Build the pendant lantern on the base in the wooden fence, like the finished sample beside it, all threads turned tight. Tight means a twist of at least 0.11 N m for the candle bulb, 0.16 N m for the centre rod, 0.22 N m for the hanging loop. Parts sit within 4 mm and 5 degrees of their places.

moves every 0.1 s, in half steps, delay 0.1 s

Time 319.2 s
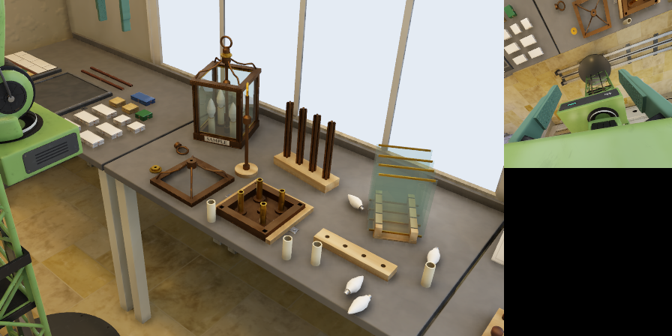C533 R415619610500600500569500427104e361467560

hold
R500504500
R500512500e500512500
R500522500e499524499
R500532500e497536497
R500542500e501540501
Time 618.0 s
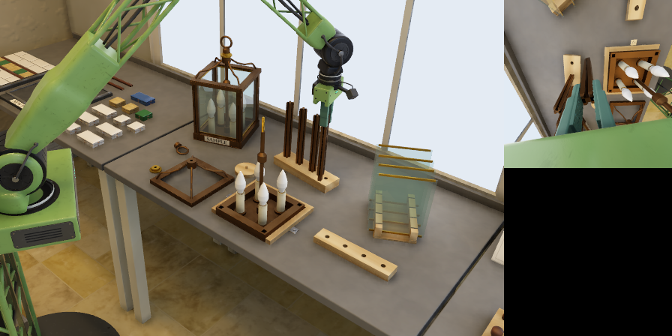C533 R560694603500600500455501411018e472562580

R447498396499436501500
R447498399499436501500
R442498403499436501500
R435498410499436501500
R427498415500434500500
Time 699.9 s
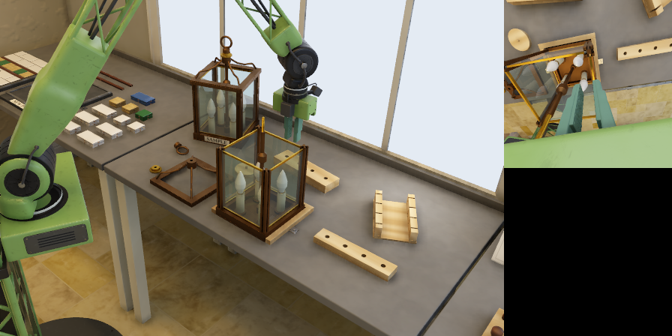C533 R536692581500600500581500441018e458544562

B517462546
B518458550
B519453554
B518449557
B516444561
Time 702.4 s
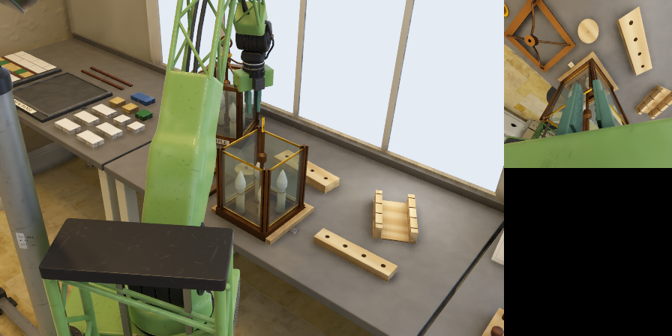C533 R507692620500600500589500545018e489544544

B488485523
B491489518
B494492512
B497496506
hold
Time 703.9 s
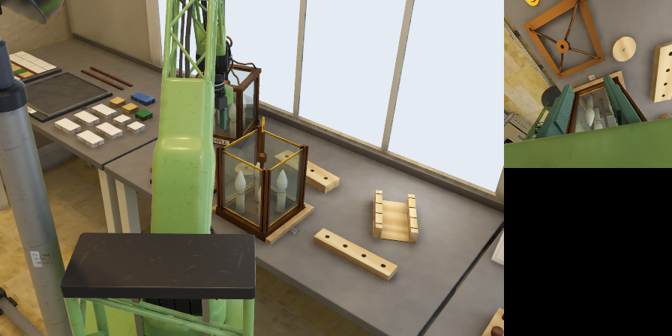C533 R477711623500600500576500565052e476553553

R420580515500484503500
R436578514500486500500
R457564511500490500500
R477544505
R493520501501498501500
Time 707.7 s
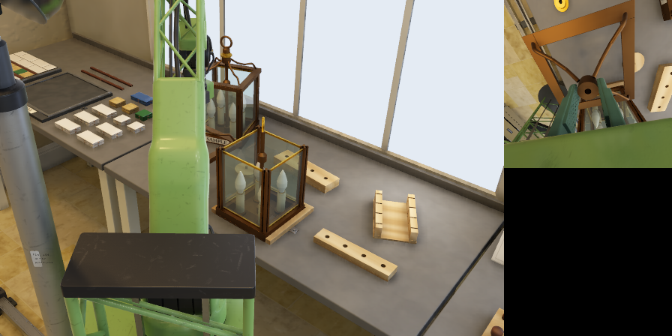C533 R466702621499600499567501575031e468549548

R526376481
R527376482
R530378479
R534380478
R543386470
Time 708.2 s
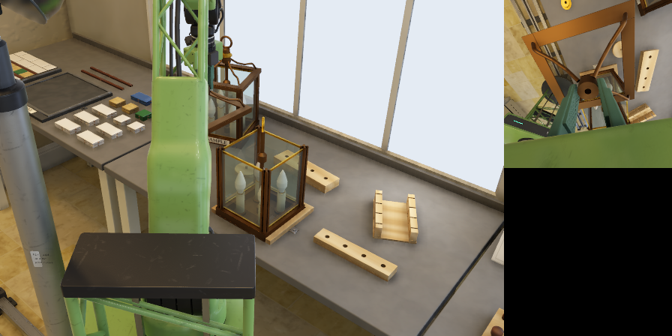C533 R474669616499600499567501575031e472535525

R553396463
R565428455
R575462448
R585502441
R590528432
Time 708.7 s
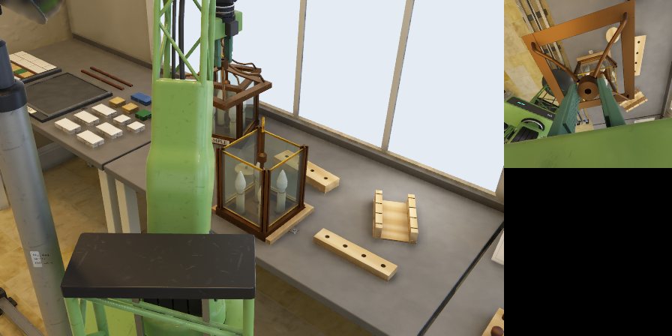C533 R489647605499600500567501575031e478526505

R589552434
R580568439
R567578452
R553578463
R532564475
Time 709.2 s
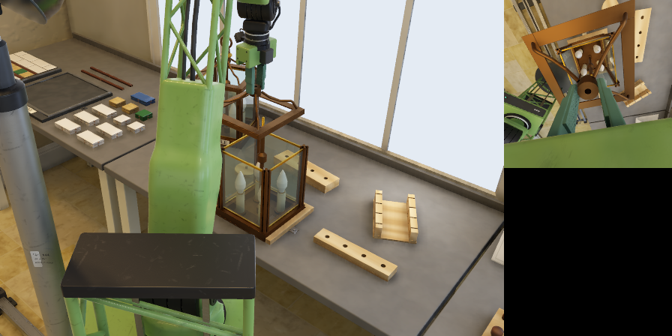C533 R511662588499600500567500575031e487526502

R513546488
R503522497
hold
hold
hold
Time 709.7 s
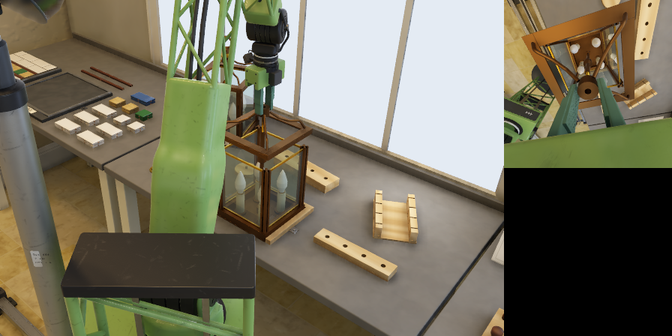C533 R515673585499600500567501575031e491528507

hold
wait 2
R499500499
R499502499
R499506499
R499508499
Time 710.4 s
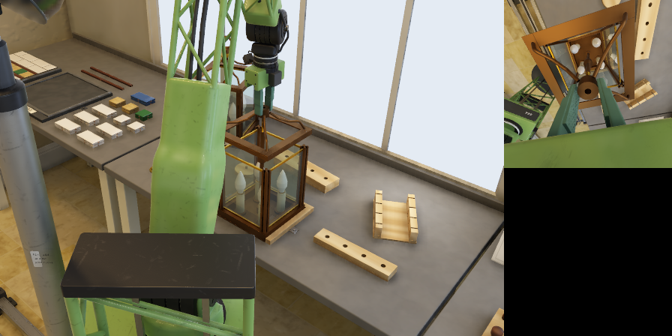C533 R515674585499600500567501575031e491528507

R499508499
R500508500
R500508500
R500508500
R501508499
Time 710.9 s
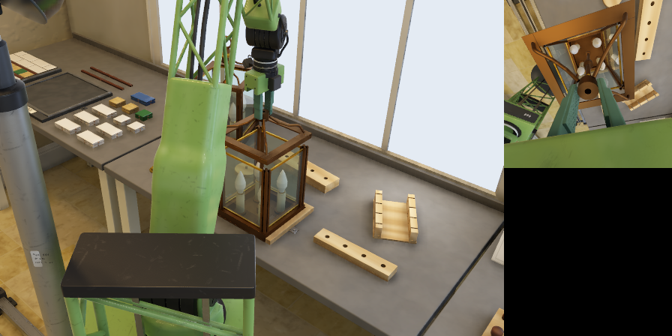C533 R515677585499600500567501575031e491529509

R501508499
R500508500
R500508500
R500508500
R500508500
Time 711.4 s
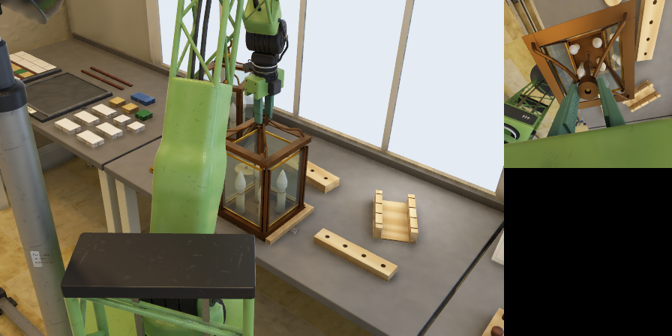C533 R515680585499600500567501575031e492530512

R499508499
R499508499
R500508500
R500508500
R500510500
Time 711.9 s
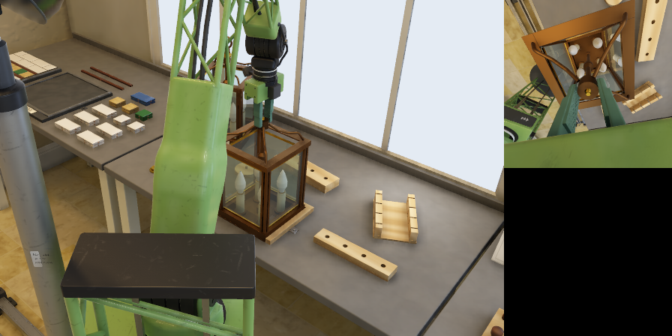C533 R515683585499600500567501575031e493531514

R499508499
R500508500
R500508500
R500506500
hold
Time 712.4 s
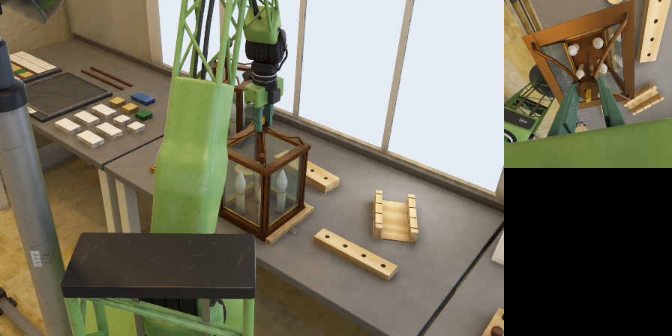C533 R515686585499600500567501575032e493532516

R500496500
hold
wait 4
R500500500500500500512
hold
hold
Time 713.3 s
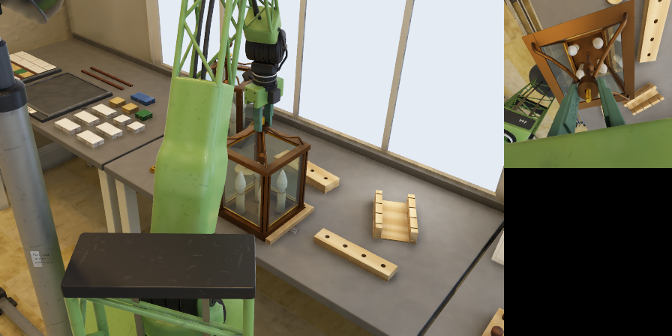C533 R515686585499600500567501575035e493532516

hold
hold
hold
R500482500
R500460500
R497444500
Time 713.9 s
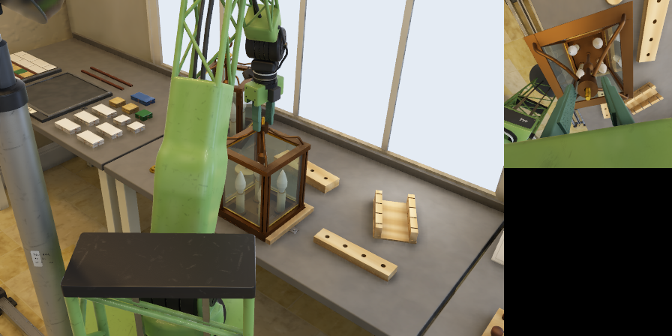C533 R515683585499600500567501575044e493532515

R493446504500500500492
R474470516500496500500
R453500532500492500500
R431534547500488500500
R420552555500486500500
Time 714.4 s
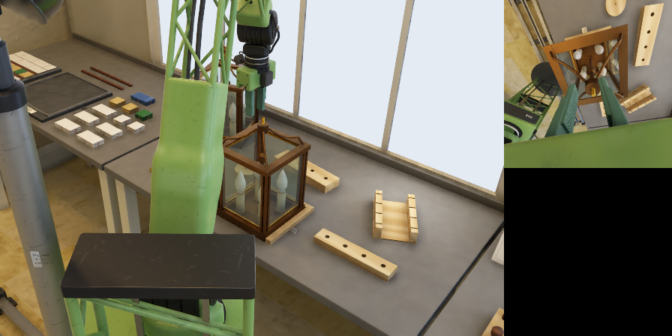C533 R508676590500600500564500577036e489529511

R411564558500486500500
R413570559500486500500
R413574556501484501500
R413572556501484501500
R411572558501486501500
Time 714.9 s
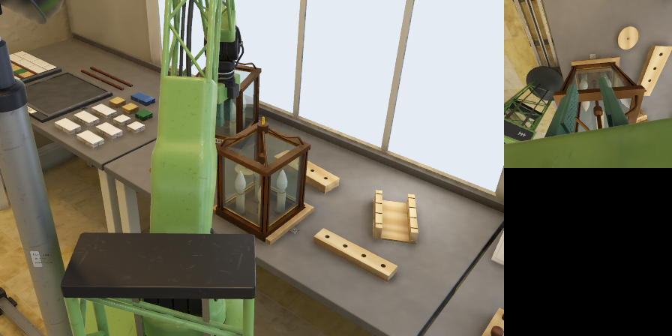C533 R484694605500600499552501585036e480539532

R413574559501486501500
R414574558500484500500
R414572558500484500500
R413572556501486501500
R413572556501486501500
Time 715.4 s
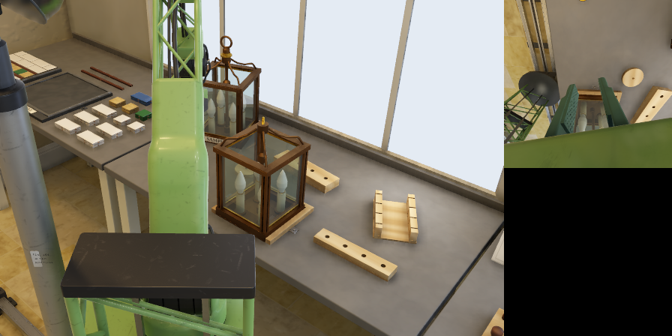C533 R461714621500600499540501592036e466554554

R413572559501486501500
R413572559501484501500
R415574556501484501500
R417576555501486499500
R427578548501488499500
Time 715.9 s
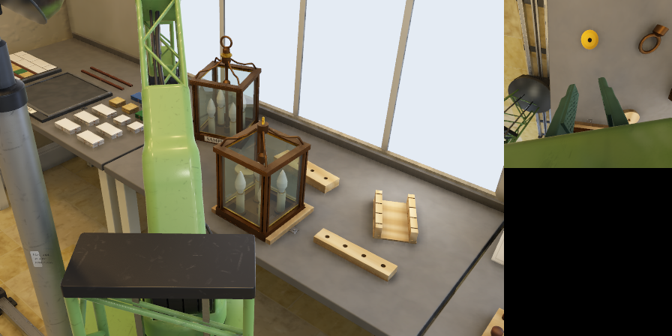C533 R438734636500600499527501596036e451572572

R440576538501490501500
R464562523501494501500
R481544512
R494520506501498501500
hold
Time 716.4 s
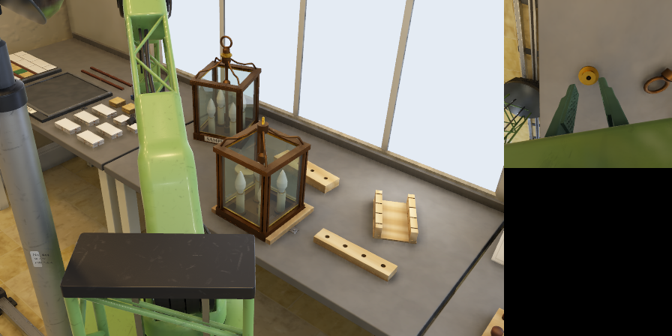C533 R426750644500600500520500598036e440588583

R501500499500500500500
hold
hold
hold
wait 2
R501512501
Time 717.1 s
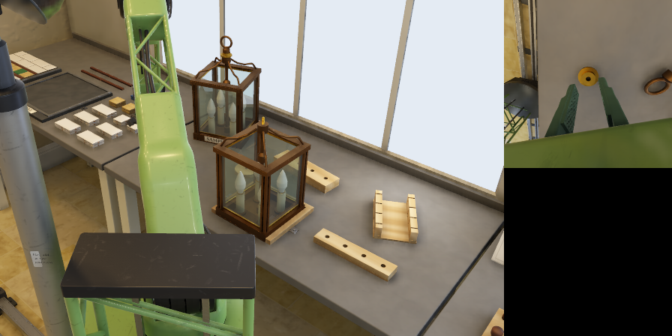C533 R427750644500600500520500598036e440589583

R501526501
R500536500
R500534500
R500528500
R500522500
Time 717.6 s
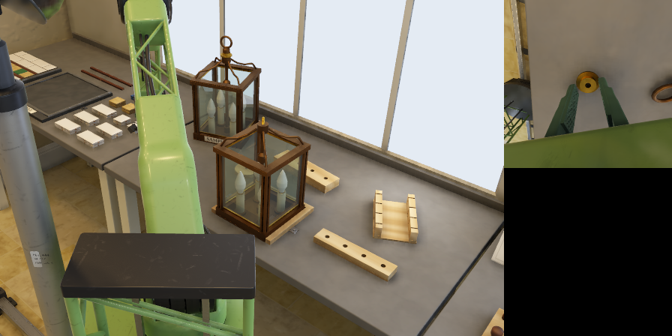C533 R427757644500600500520500598036e440594586

hold
R500502500
R500500500500500500488
R500500500
hold
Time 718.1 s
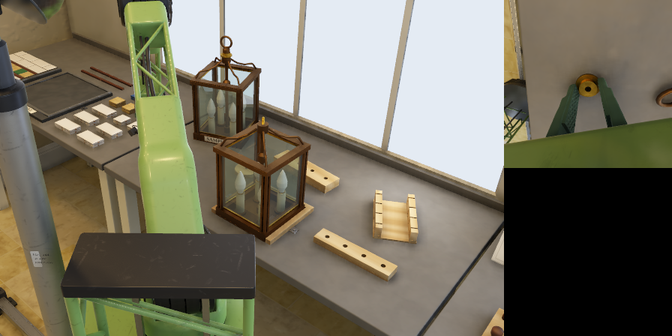C533 R427759644500600500520500598029e439596588

hold
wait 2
R501478499
R507456496
R520426486500504500500
R534408478500508500500
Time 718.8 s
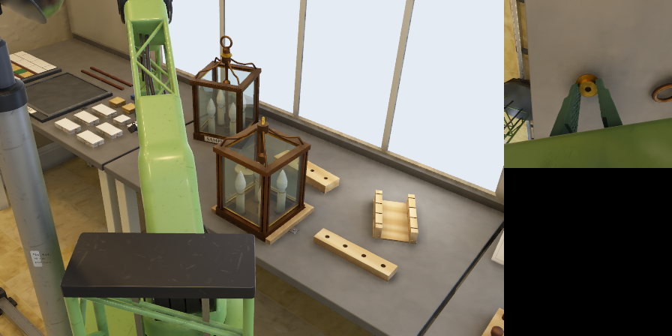C533 R427755644500600500520500598027e440592585

R547392468500512500500
R557388461500514500500
R563392459500514500500
R564394457499514499500
R569398456497514500500
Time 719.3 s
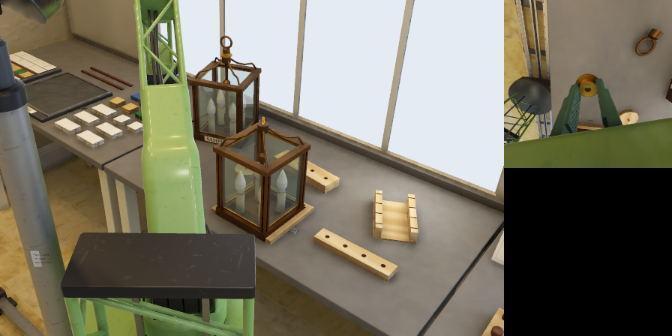C533 R440727635500600501530499595027e451569569

R573402452497514500500
R579406449500514500500
R580414445500514500500
R587420444499516499500
R590426441499516499500
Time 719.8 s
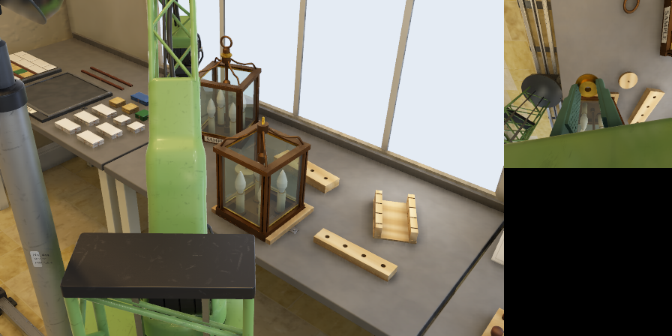C533 R460702622499600500543500590027e465549548

R595434437499514499500
R597438437499514499500
R597442437497514500500
R597442434499514501500
R600444434500514500500
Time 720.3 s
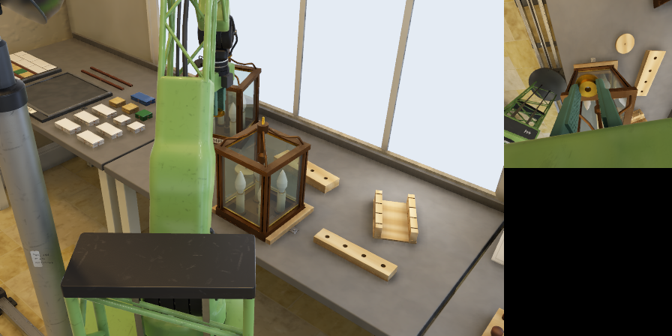C533 R485684605500600500555501584027e478536526

R600448434499514499500
R595462440499514499500
R584476446499512499500
R559498463499508499500
R533514479499506499500
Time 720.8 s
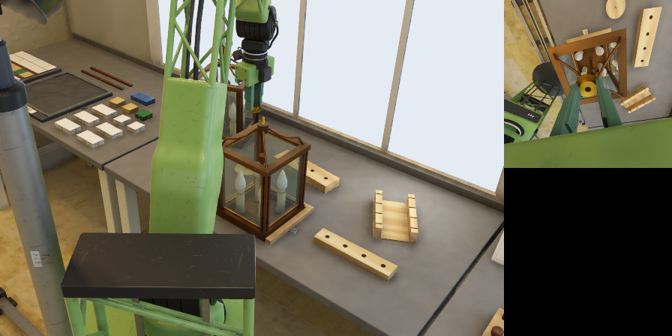C533 R510672588499600500565501576027e489528508

R513516493
hold
hold
hold
hold
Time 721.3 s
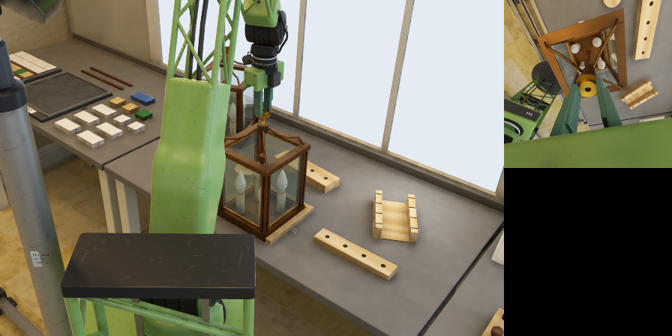C533 R514674585500600499567501574027e491528508

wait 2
R501502501
R501506501
R500510500
R500510500
R500510500
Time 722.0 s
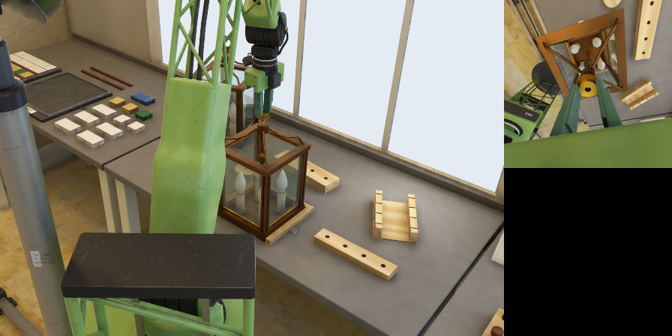C533 R515675585500600499567501574027e491529509

R500512500
R500512500
R500510500
R500510500
R500510500
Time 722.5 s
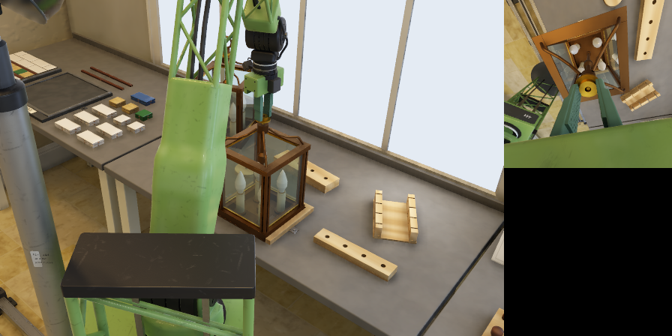C533 R515678585500600499567501574027e492530511

R500512500
R500512500
R500508500
hold
hold
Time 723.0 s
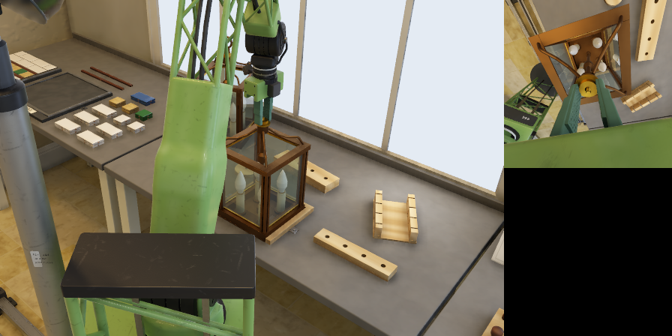C533 R515681585500600499567501574027e492531513

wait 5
R500500500500500500513
hold
hold
hold
hold
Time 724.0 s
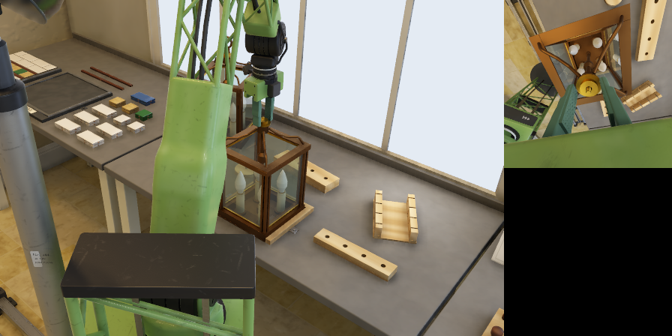C533 R514681585500600499567501574040e492530513

hold
hold
hold
hold
R500482500
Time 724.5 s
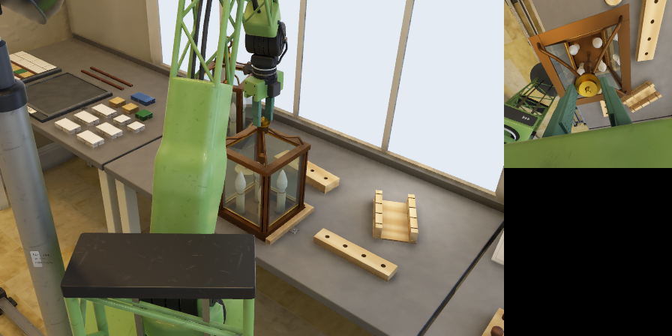C533 R515681585500600499567501574040e492530513

R499464501501502501504
R491458508504510504500
R483470522507520507500
R467496540507538516500
R454520553504554524500
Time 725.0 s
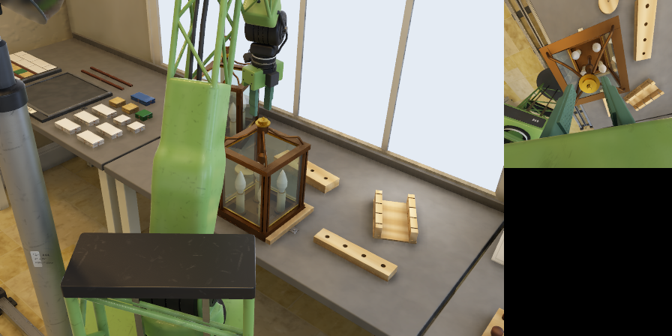C533 R512674588496600503575501566044e491528508

R448538564498564530500
R442546567495568532500
R441552568494570534500
R444554568491570534500
R445554567488570534500
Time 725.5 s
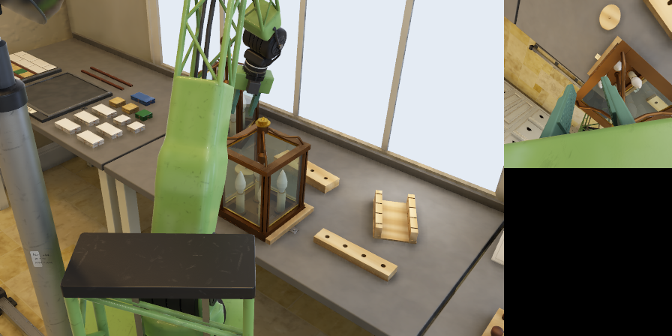C533 R497685605472596510596526512044e494536524

R444554568487570535500
R444552568485568534500
R445552567484568532500
R446552568482568534500
R449554568481566532500
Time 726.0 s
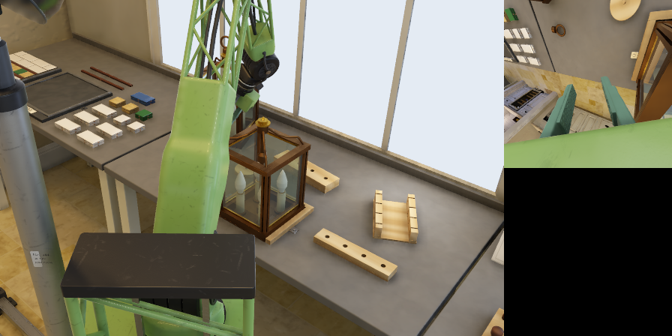C533 R482699623454587521571549450044e496548543

R449556568478564532500
R449554566478564532500
R452556566478564532500
R454556564478564532500
R454558564478562532500
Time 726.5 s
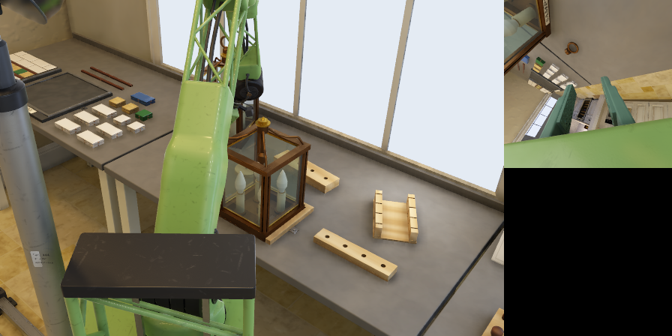C533 R469713641446577534514548413044e494562562

R455560563477562531500
R456562561477562531500
R458564563477562531500
R459566564478560532500
R456568564480558531500
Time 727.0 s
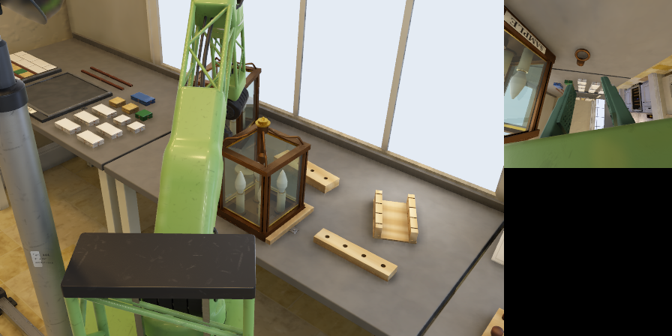C533 R458729658448571548453523415044e486578577

R455568563482552528500
R456566559487542524500
R468552547493528515500
R478536532496514507500
R487516515
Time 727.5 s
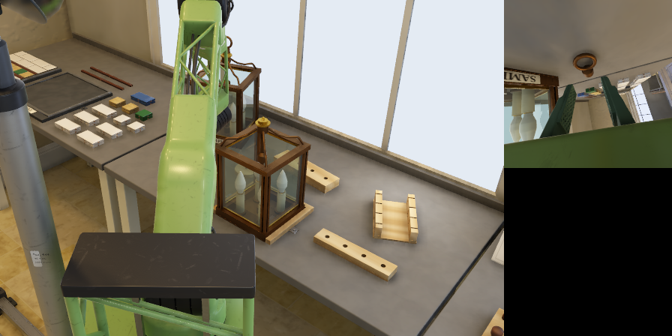C533 R448745673454567558422501437044e476595591

hold
R500500500501500501500
hold
hold
hold
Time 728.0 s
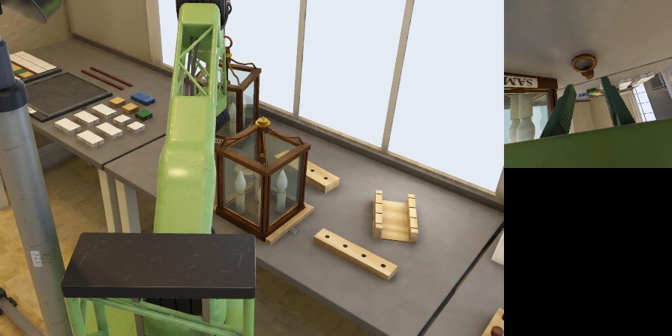C533 R447747674453567558422500437044e475598592

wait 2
R491514511
R480526522
R474536531
R474534531
R480530525
